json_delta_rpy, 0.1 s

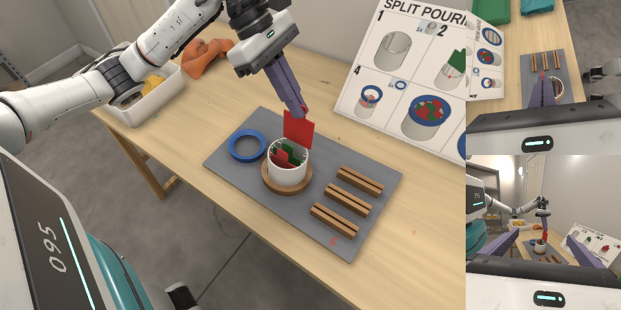R 374 -272 1163, 31 95 -7, 95 -31 1, 128. L 536 110 1021, 14 -53 -84, -97 -24 -1, 2. Base. Camera 243 -159 1424, 27 53 -80, 80 -59 -12

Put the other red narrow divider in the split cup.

{"left": {"position": {"x": -1.2, "y": 2.0, "z": -4.2}, "grip": 0.00}}
